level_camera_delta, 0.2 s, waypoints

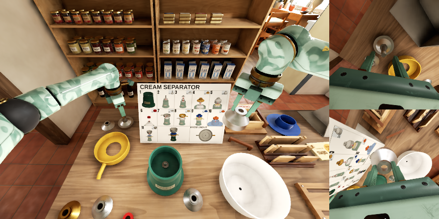R 275 316 304, -1 100 0, 77 0 -64, 39. L -224 462 441, 0 100 -1, 49 -1 -87, 50. Base. Head 0 46. Camera 578, 0 72 70, 100 0 0

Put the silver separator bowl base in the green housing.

R500500500500500500461 L499516502 B500500500
